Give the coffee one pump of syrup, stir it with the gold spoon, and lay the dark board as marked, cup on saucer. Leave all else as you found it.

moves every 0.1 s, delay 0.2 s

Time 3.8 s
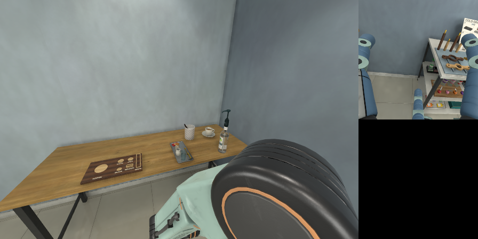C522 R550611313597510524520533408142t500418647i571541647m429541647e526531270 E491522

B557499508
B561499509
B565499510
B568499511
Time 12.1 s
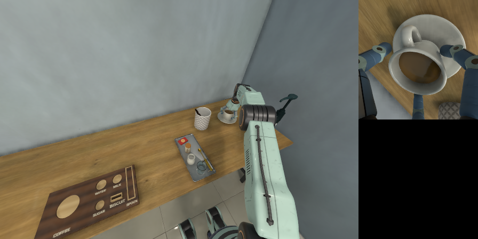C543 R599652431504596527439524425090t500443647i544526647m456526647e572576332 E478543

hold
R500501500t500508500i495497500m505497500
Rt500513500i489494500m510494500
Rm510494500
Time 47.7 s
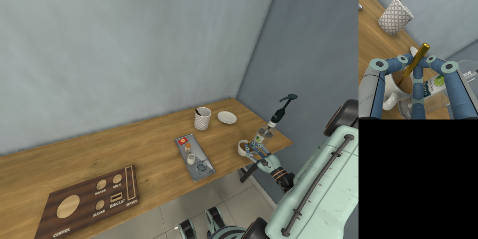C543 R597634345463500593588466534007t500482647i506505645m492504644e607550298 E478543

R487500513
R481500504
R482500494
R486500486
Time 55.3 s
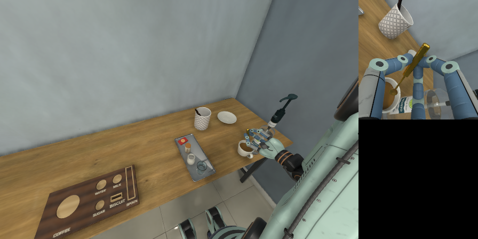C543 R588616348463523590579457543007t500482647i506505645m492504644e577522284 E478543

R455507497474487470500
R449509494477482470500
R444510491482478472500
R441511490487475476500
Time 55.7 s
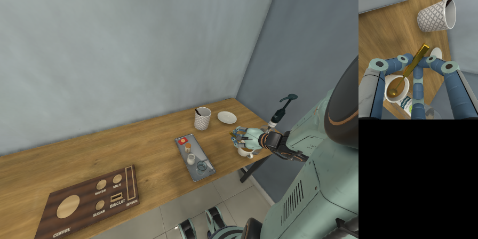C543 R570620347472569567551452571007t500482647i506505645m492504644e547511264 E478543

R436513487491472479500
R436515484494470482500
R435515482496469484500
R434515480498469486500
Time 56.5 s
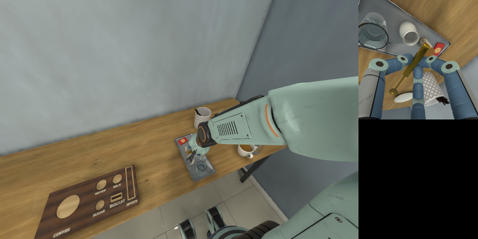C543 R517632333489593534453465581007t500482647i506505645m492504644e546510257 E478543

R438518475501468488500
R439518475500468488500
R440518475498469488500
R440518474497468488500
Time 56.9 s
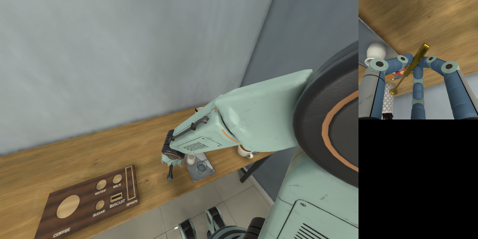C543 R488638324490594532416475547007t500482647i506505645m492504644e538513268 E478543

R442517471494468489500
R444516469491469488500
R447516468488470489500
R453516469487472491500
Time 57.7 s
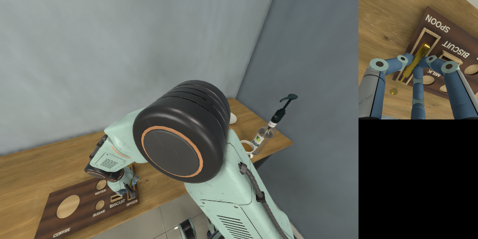C543 R442652299501600506407503465007t500482647i506505645m492504644e502530277 E478543

hold
R501500500
hold
hold
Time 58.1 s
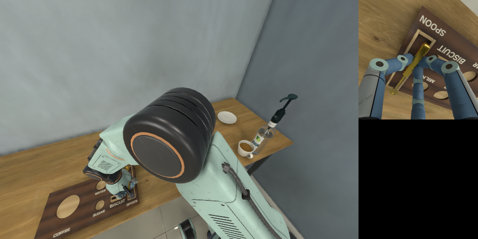C543 R440655298502600504408503461007t500482647i506505645m492504644e499532278 E478543

R500501501498500500500
R500502503495501501500
R500502503494501501500
R501503503495500500500
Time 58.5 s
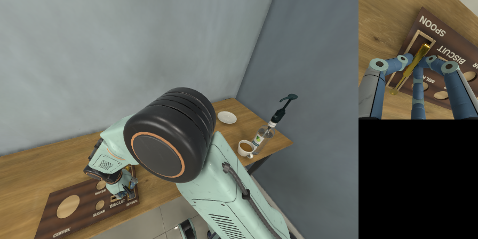C543 R440655298502600503408502461007t500482647i506505645m492504644e499533278 E478543

R501505501497500500500
R501506500
hold
R500501501
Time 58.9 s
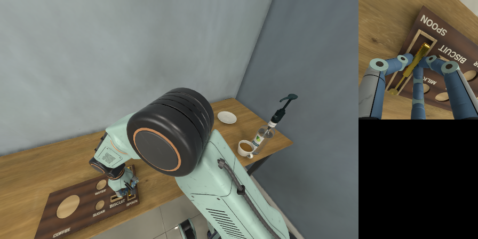C543 R440657298501600496408499462007t500482647i506505645m492504644e499534280 E478543

hold
hold
Rt500511495i498495498m501496499
R500499500t500504498i500498499m500498499
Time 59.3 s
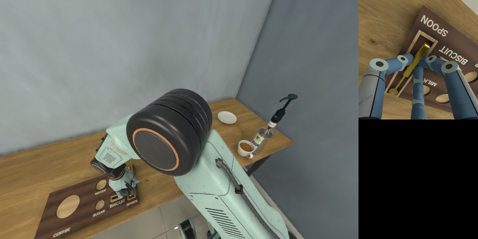C543 R441658299501600495407499462007t500482647i506505645m492505644e499535281 E478543

Rt500499500i501500500m499500500
R501497500t500497500i503501500m497501500
R502490501500501499500t500495500i505502500m495502500
R504481504500503500500t500483499i521510501m481510501
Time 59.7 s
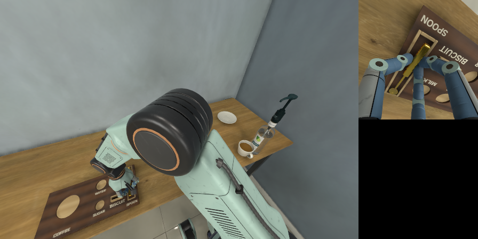C543 R441657299501600495407499462009t500481647i507506645m492506645e499534281 E478543

R514474515500509501500t500474499i529515501m473515501
R526470527501515501500t500482500i524513502m478513502
R535469535501520501500t500492500
R540469540502522501500
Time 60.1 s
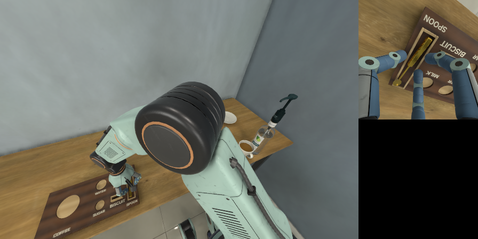C543 R444650302500600496405499468044t500464646i523514646m476514646e504530280 E478543

R542471541502522501500t500501500i502501500m498501500
R542473540502521501500
R544474541502522501500
R543475540502521501500
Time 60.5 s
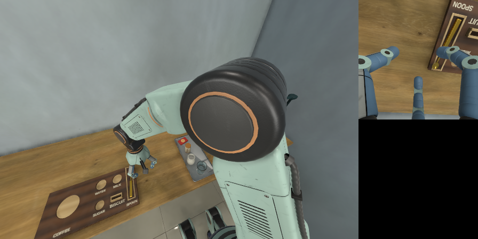C543 R460637318497600498400497499069t500456647i537521647m464521647e519522280 E478543

R543477540502520501500
R545478541503520501500
R546480542503521501500
R547482542503520501500
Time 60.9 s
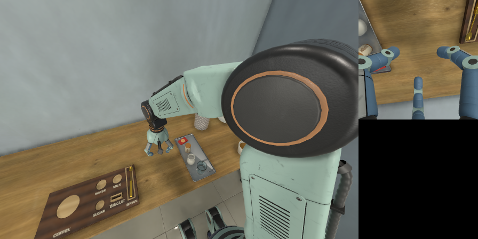C543 R479626336494600502405493530070t500457647i537522647m463521647e531518278 E478543

R546483542503520501500
R546485542503520501500
R547487543504520501500
R547488542504519501500
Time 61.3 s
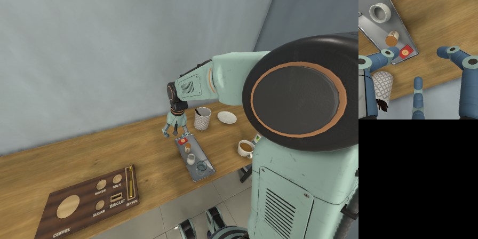C543 R499617354493599508419489558070t500457647i537522647m463521647e537517278 E478543

R548488542504520501500
R549490542504520501500
R549492542505520501500
R548493541505520501500
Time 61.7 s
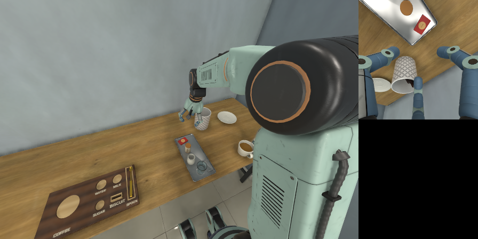C543 R520611372494599515440484578070t500457647i537522647m463521647e540519284 E478543

R550493541505521501500
R550494539505521502500
R547495536506519502500
R544495532506517501500
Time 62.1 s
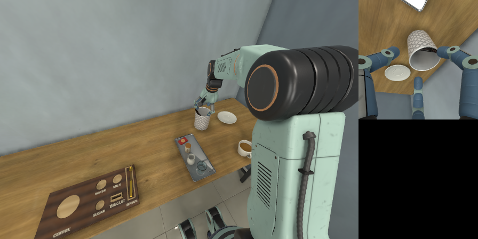C543 R542608391497597522467478592070t500457647i537522647m463521647e544523293 E478543

R533497524504514501500
R522498516503510501500
R511499508
hold
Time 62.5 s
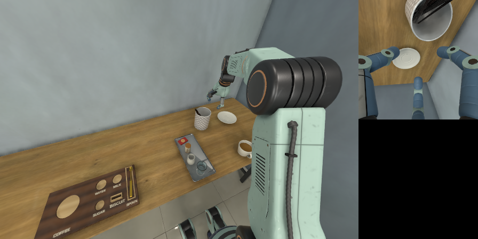C543 R560606404501596529492471595070t500457647i537522647m463521647e550529301 E478543

hold
hold
hold
B500496500
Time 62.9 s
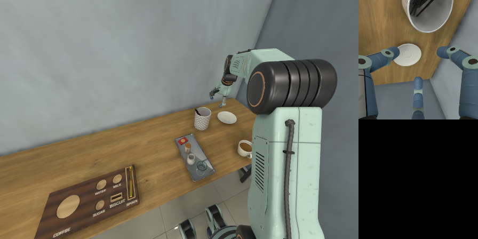C543 R563605406502595530496470595070t500457647i537522647m463521647e551529303 E478543

B500489500
B501481500
B502474500
B502470500
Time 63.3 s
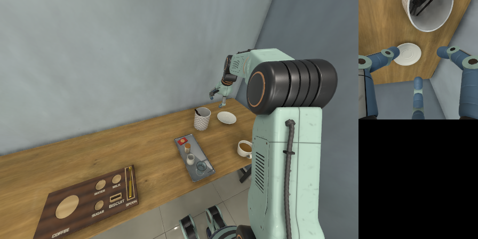C543 R563605406502595531496469595070t500457647i537522647m463521647e552529303 E478543

B502469499
R500500500 B502470499
B502472500
B502476500
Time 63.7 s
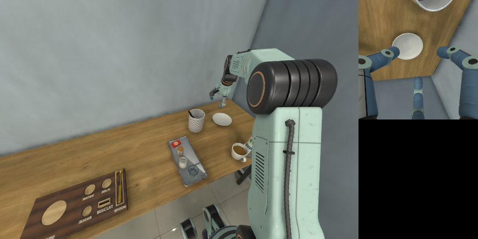C543 R563606406502595530496470595070t500457647i537522647m463521647e551529302 E478543

B501481500
B500489500
hold
hold
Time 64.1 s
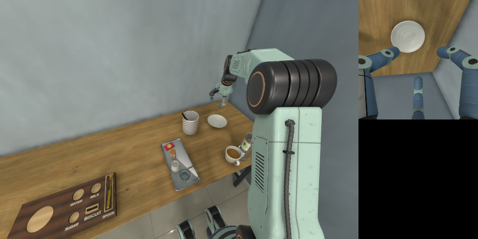C543 R563606406502595530496470595070t500457647i537522647m463521647e551529302 E478543

hold
hold
hold
hold
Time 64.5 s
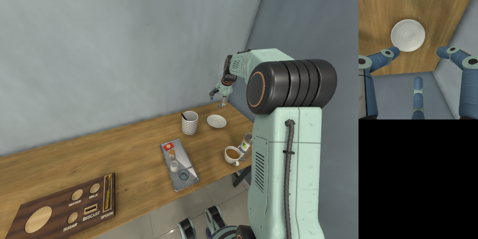C543 R563605406502595531496470595070t500457647i537522647m463521647e551529303 E478543

hold
R500503500e500503500
R500510500e499510501
R500518500e499517501
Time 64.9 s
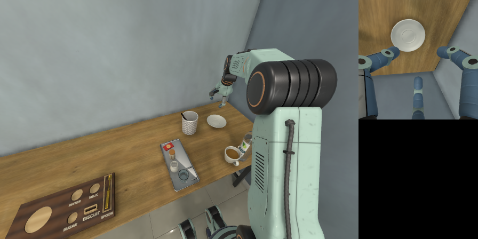C543 R563605406502595531496470595070t500457647i537522647m463521647e551529303 E478543

R500524501e499521502
R500528501e498522503
R500525500e498521502
R500523500e498521501
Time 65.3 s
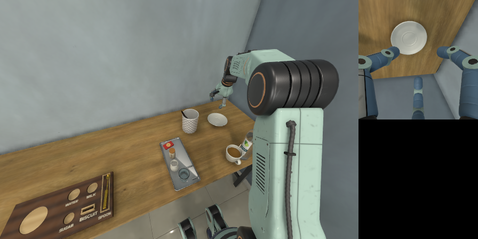C543 R563607405502595530496470595070t500457647i537522647m463521647e551529302 E478543

R500519500e497520501
R500519500e497520501
R500519500e497520501
R500519500e497520500
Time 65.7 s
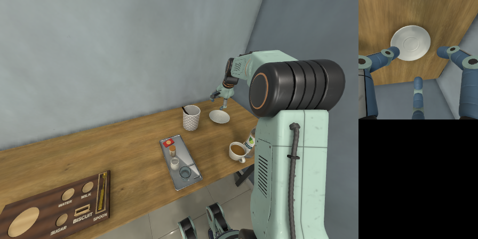C543 R564607403502595531496470595070t500457647i537522647m463521647e551529300 E478543

R500515499e497518499
R500510499e498514498
R500503499
hold
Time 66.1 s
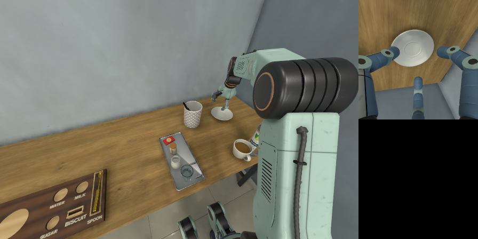C543 R566605399502595531496469595070t500457647i537522647m463521647e551527297 E478543

hold
hold
hold
R505505506496500500500t500491500i508505500m492505500
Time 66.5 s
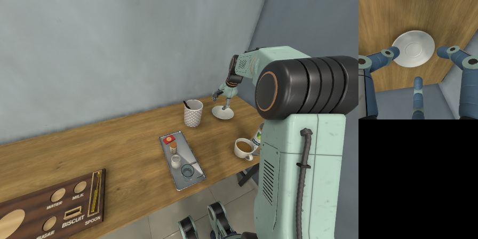C543 R566603398502595531496469595070t500457647i537522647m463521647e551527296 E478543

R511511514492500500500t500479500i518511500m481511500
R517521522487500501500t500471500i527515500m473516500
R520530526484500501500t500479500
R519537525485500501500t500486500
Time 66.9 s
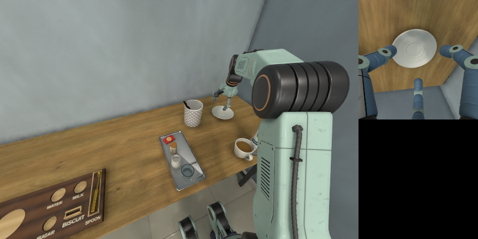C543 R568606401502597525496475597087t500448647i544526647m456526647e553531301 E478543

R516539520488500501500m496502499
R510532512492500501500t500497500
R505522506t500500499
R501511502
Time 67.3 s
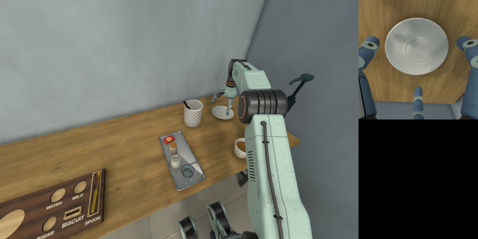C543 R576620410500600503496497600134t500424647i565537647m435538647e561558323 E478543

R500504500500500499500t500501500
hold
hold
hold
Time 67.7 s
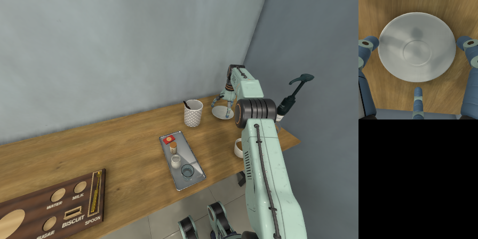C543 R577626412500600500496500600135t500424646i565537647m435538647e563565326 E478543

Rt500494498i505503498m495503498
Rt500483492i515509493m485509493
Rt500474486i524514487m476514487
Rt500474484i525515484m475514484
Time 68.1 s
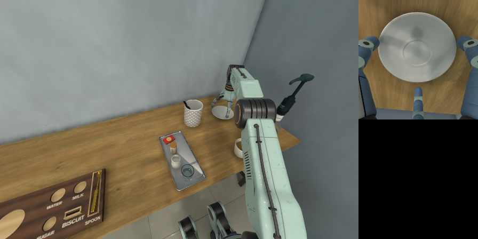C543 R577626412500600500496500600137t500424647i566538647m434538646e562565326 E478543

Rt500483488
Rt500492493
hold
hold
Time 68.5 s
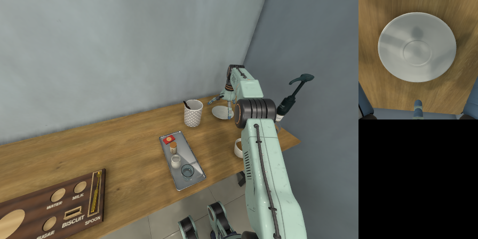C543 R577626412500600500496500600142t500394630i593554632m407553631e562565326 E478543

R501505501t500506505i495497503m506497504
R502510502t500512510i489493507m511494508
R501514501t500512510i490494507m511494508
R500514500t500512509i490494507m510494507
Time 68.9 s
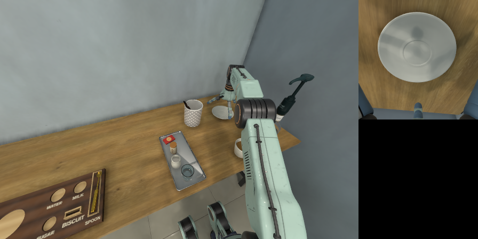C543 R577627412500600500496500600142t500393628i594554630m406554630e563566326 E478543

R500511500t500511508i489494509m509495507
R500509500t500511507i489494508m511494508
Rt500510506i490494507m510494507
R500501500t500509503i489493504m511494505
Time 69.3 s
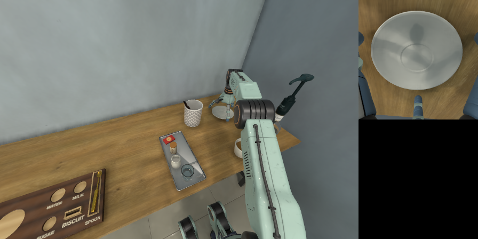C543 R578632412500600500496500600142t500408641i581547640m419547639e563567327 E478543

Rt500505501i490494502m510494502
Rt500494497i494497501m506496501
Rt500496499i496498502m503498502
Rt500504502i491495504m508496504
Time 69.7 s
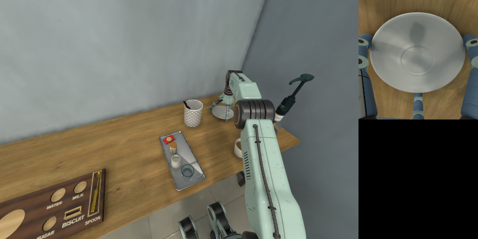C543 R578633412500600500496500600142t500418646i569540646m431540646e562567327 E478543

Rt500510503i484491505m516492505
Rt500510503i482491505m518491505
hold
hold
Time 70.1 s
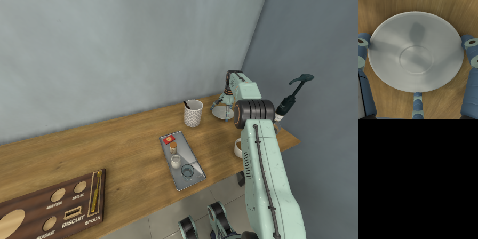C543 R578633412500600500496500600142t500416645i568538647m432538647e562567327 E478543

R500491499
R498480497
R492468489
R486460481
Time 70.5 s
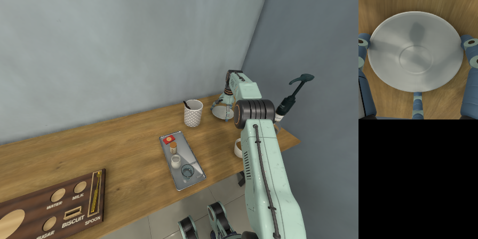C543 R578632412500600500496500600142t500416645i567538647m432538647e562566326 E478543

R482453474
R483452471
R487452467
R491453464
